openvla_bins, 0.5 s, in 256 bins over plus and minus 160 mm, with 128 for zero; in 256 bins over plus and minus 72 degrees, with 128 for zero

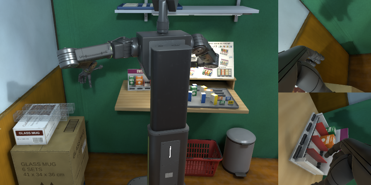R 162 -120 2001, 12 60 79, -96 -14 25, 42, tips 13 2 105, 12 77 105, 5 36 62, -9 34 54, -18 33 50. L -350 -58 1691, 1 92 40, 60 31 -73, 81, tips 13 10 103, 18 -89 104, 3 -90 105, -11 -90 102, -24 -88 86. Base. Camera 802, 0 -92 -40

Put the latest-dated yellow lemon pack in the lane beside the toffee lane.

209 152 84 127 148 135 130 128 128 128 128 128 128 128 128 128 128 127 129 128 128 128 128 128 128 128 128 128 255 128 128 128 128 128 128 128 128 128 128 128 128 128 128 128 128 128 128
